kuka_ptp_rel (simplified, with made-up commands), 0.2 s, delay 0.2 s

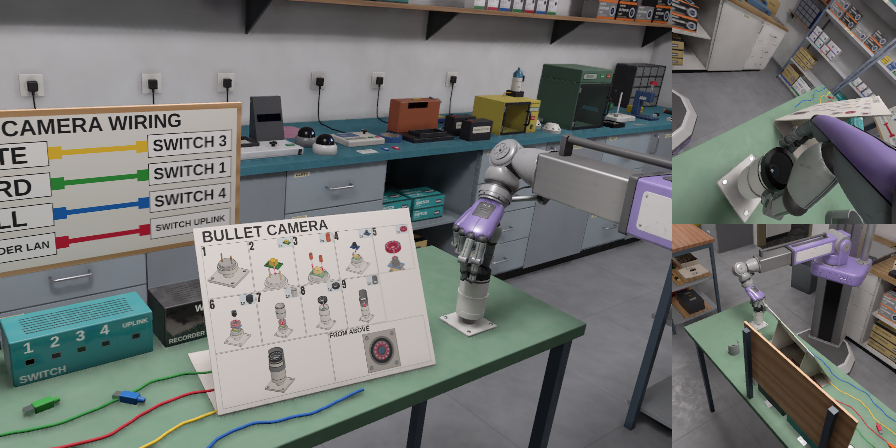R joints 30 88 177 35 -102 -111, 619 -214 122, 1 0 -100, 10 99 0, 63, tips 15 8 122, 24 86 123, 6 86 123, -8 31 78, -18 32 70. Torso joints 694. Base. Camera 300 890 604, 47 -81 -35, -85 -53 8

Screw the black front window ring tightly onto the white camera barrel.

GRIP(55.7)
SET_thumb({thumb_x -0.2, thumb_y 4.6, thumb_z -0.2})
SET_index({index_x 0.0, index_y -4.5, index_z 0.0})
SET_middle({middle_x 0.0, middle_y -4.4, middle_z 0.0})
